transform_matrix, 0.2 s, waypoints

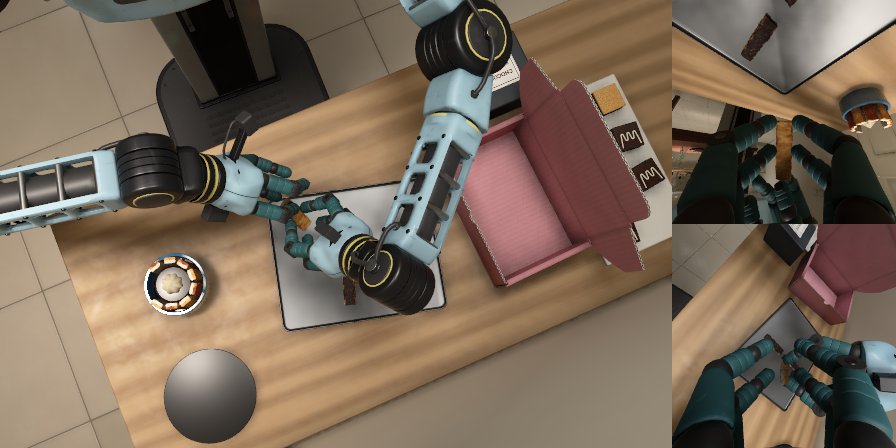R 399 18 192, 18 61 -77, 74 43 52, 21, tips 19 -19 131, 19 18 131, -19 19 131, -19 -19 131. L 448 29 146, -54 -31 -78, 51 -86 -1, 15, tips 19 16 131, 19 -15 131, -19 -16 131, -19 16 131. Base. Camera 572 14 1060, -12 6 -99, 36 93 1
right matrix: -0.647 0.741 0.182 0.399 0.664 0.429 0.612 0.018 0.375 0.517 -0.769 0.192; gripper: 0.021; thumb: 0.019 -0.019 0.131; index: 0.019 0.018 0.131; middle: -0.019 0.019 0.131; ring: -0.019 -0.019 0.131
left matrix: 0.667 0.509 -0.545 0.448 0.401 -0.861 -0.314 0.029 -0.629 -0.009 -0.778 0.146; gripper: 0.015; thumb: 0.019 0.016 0.131; index: 0.019 -0.015 0.131; middle: -0.019 -0.016 0.131; ring: -0.019 0.016 0.131
base: 0.000 0.000 0.000

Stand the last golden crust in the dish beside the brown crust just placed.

right matrix: -0.646 0.742 0.181 0.390 0.664 0.429 0.612 0.013 0.376 0.516 -0.770 0.208; thumb: 0.019 -0.018 0.131; middle: -0.019 0.018 0.131
left matrix: 0.670 0.505 -0.544 0.448 0.394 -0.863 -0.316 0.028 -0.629 -0.002 -0.777 0.146; index: 0.019 -0.016 0.131; middle: -0.019 -0.013 0.131; ring: -0.019 0.012 0.130
